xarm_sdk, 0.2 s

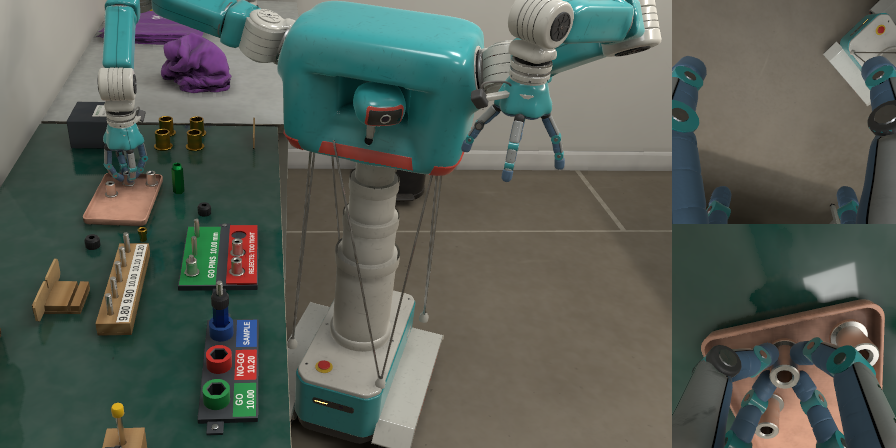R 327 -491 29, 0 0 -100, 63 78 0, 17, tips 0 -15 124, 15 0 124, 0 16 124, -15 0 124. L 479 328 321, 0 0 -100, 0 -100 0, 126, tips 0 73 123, 73 0 123, 0 -73 123, -73 0 123. Base. Camera 1538 348 820, -81 -23 -54, -31 95 5
right.set_servo_cartesian([327.3, -491.2, 29.3, -179.9, 0.2, 141.0])
right.set_gripper_position(114)
right.move_thumb(0.0, -14.6, 124.2)
right.move_index(15.5, 0.0, 123.9)
right.move_middle(0.0, 15.7, 124.0)
right.move_ring(-15.0, 0.0, 123.7)
left.set_servo_cartesian([478.6, 327.7, 321.1, -180.0, 0.1, 0.0])
left.set_gripper_position(850)
left.move_thumb(0.0, 72.7, 123.1)
left.move_index(72.8, 0.0, 123.1)
left.move_middle(0.0, -72.8, 123.1)
left.move_ring(-72.8, 0.0, 123.1)
base.move(0.0, 0.0, 0.0)

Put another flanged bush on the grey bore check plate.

right.set_servo_cartesian([327.3, -491.6, 29.4, -179.9, 0.2, 141.0])
right.set_gripper_position(1)
right.move_thumb(0.0, 1.2, 114.5)
right.move_index(-6.3, 0.0, 110.3)
right.move_middle(0.0, -6.5, 110.4)
right.move_ring(6.2, 0.0, 110.1)
left.set_servo_cartesian([478.5, 327.6, 321.2, -180.0, 0.1, 0.0])
